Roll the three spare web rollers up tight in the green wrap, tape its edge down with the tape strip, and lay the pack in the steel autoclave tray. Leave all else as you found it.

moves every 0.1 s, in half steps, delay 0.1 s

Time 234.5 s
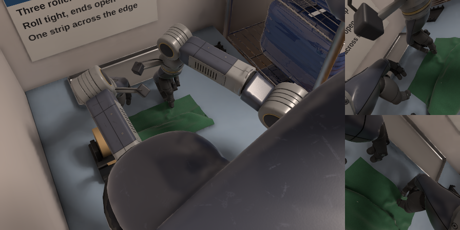C552 R495693416520591465455541579000t515539624i517555625m506544574r490541566l478539559e561647369 L463683402500600500491500400036t515479624i524427625m506428626r490460566l479461560e495660316

Rt499505500i500495499
Rt500506500i501494499
Rt500507499i501494498
hold
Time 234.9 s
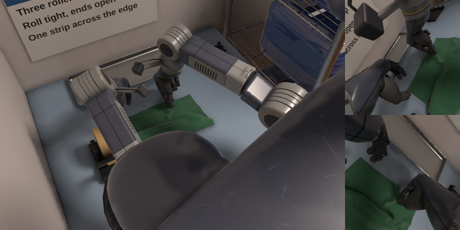C552 R495693416520591465455541579000t515541626i516554626m506544574r490541566l478539559e561647369 L463683402500600500491500400036t515479624i524427625m506428626r490460566l479461560e495660316

Rt500508497i501491497
Rt502518494i503483494m500500497r500500498l501500498
Rt503525490i505475489r500500497
Rt503527490i505475489m500500497l501500497
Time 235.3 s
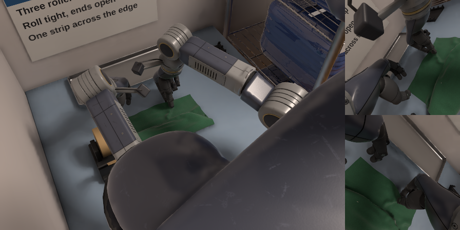C552 R495693416520591465455541579000t514541626i517553626m506544573r490541565l479539558e561647369 L463683402500600500491500400036t515479624i524427625m506428626r490460566l479461560e495660316

Rm500500497r500500497
R502498498m500500497r500500497l501500498
R503490491m500500497l500500498
R504480485t506526490m500500497r500500497l500500498
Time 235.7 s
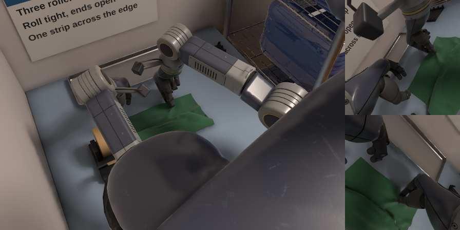C552 R495692415520591465455541579000t512543625i516553626m506544568r490540561l479539555e562647369 L463683402500600500491499400036t515479624i524427625m506428626r490460566l479461560e495660316

R506474479505498503500m500500497l500500498
R510472474509496505500m500500497r500501497l500501498
R512470474511496506500m500500497l500501498
R512470474512496508500m500500497r499501498l500501498
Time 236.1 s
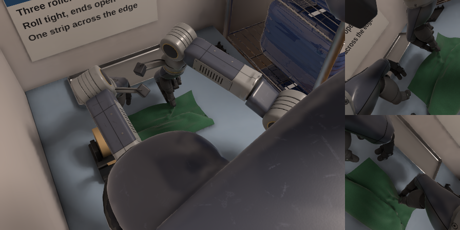C552 R497686410518594471451534580000t511543625i516552626m506544565r491541558l479540553e565651365 L463683402500600500491499400036t515479624i524427625m506428626r490460566l479461560e495660316

R509482482507496505500r499501498
Rm500501498l500501499
Ri505476489r500501499
Rr500501499
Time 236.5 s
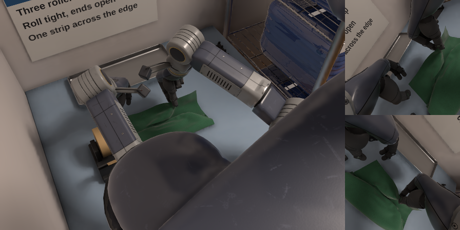C552 R498684408516595474449530581000t511543625i517552626m506545563r490542556l478541551e567653364 L463683402500600500491500400036t515479624i524427625m506428626r490460566l479461560e495660316

hold
Rt507526490
hold
hold
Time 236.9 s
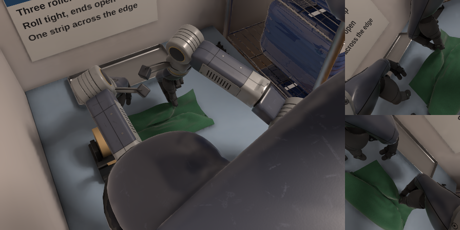C552 R498684408516595474449531581000t510543625i517551626m506546563r490543556l478542551e567653364 L463683402500600500491500400036t515479624i524427625m506428626r490460566l479461560e495660316

hold
hold
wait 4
R502498498498500498500 L514508508512512498500t500498500i499502500m500502500
R502496498493500495500 L525518516521522494500t500491498i499505499m500505498r500500499l500500499
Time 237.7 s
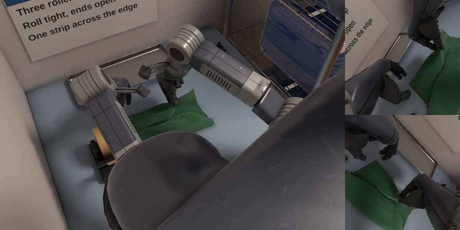C552 R498684408516595474449531580000t510543625i517551626m506546563r490543556l478542551e567653364 L464683403500600501490501401036t515479624i524427625m506428626r490460566l479461560e496660315

R500496498493500495500 L529522517521524494500t500497499i500502499m500502499r499500500l501500500
R500498498493500495500 L532520519518524497500t501490498i500505499m500505499r500500498l500500499
R502498498 L536524520502520502500t500500501i500500501m500500501r500500501l500500501
L540526520487516504500t501493499i499504500m500503499r500500498l500500498
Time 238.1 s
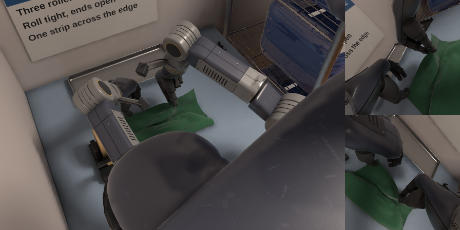C552 R498684408520593469451537579000t510543625i517551626m506546563r490543556l478542551e565651365 L469687407504599514474514405026t515473623i524431625m506432624r490460565l479461559e496661313

L537524514477512508500t499506502i500498501m500498501r500500501l500500501
L529522505475506508500t499505501
L519512493485502507500t499506501
L513502482494502503500
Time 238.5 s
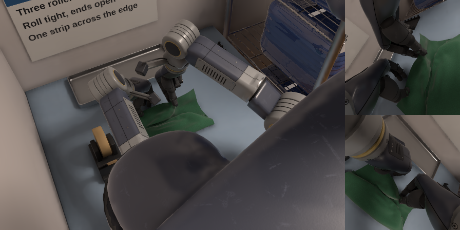C552 R498684408520593469451537579000t510543625i517551626m506546563r490543556l478542551e565651366 L477693410500600499465499406027t515473624i523431626m506432625r490460565l479461559e495658319

L512498474
L510498478498500500500
L506500487
hold
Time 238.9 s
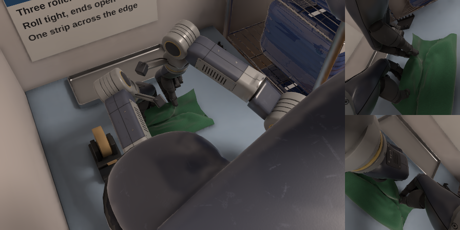C552 R498684408520593469451537579000t510543625i517551626m506546563r490543556l478542551e565651366 L479694406499600496464495407030t515476624i524431626m506431625r490460566l479461560e496660316

hold
Lt500495500i500505500m500504500
Lt500494500i500506500m500505500
Lt500494500i500506500m500505500
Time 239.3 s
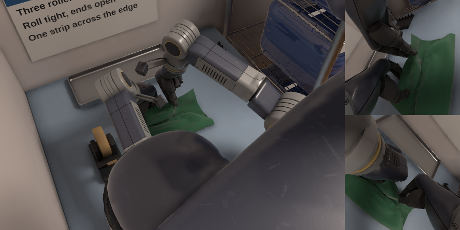C552 R498684408520593469451537579000t510543625i517551626m506546563r490543556l478542551e565651366 L479694405499600495464495407028t515475624i524431626m506432626r490460566l479461560e497660316

L502498498t500495500i500507500m500505500
Lt500496500i500506500m500505500
Lt500496500i500507500m500505500
Lt500496500i500507500m500506500
